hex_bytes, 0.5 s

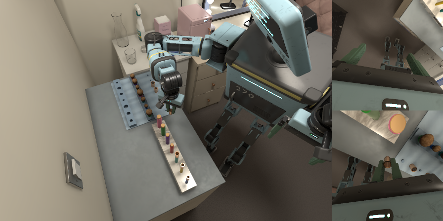R 16 711 503, 0 100 1, -91 0 40, 19. L 361 477 203, 0 100 0, -73 0 69, 110. Base. Camera 818, -1 82 58, 100 1 0

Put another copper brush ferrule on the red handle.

C994E05FF800800800FFD800800800800800800000800800800
